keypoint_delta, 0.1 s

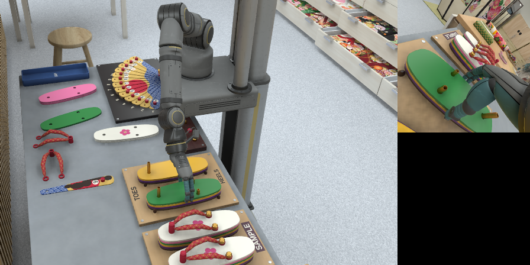R 2 950 992, -1 100 -1, 33 -1 -94, 75, tips 13 -4 104, 18 83 105, 3 84 106. Base. Camera 984, 3 60 80, 100 -5 0

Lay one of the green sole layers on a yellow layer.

R500500500498500505501500496t500499500i501500500m500501500 B500500500
